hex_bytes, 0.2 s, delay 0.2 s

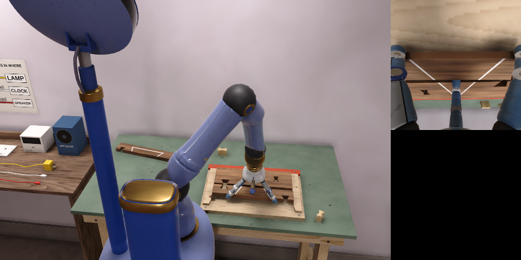R 200 1006 1231, 4 96 27, -77 -14 63, 132, tips 0 -101 137, 92 55 131, -11 8 149. Base. Camera 1051, -2 50 86, 100 3 0

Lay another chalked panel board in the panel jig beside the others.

81180483B81C7F37F72C8800800800800800800800800800800800800
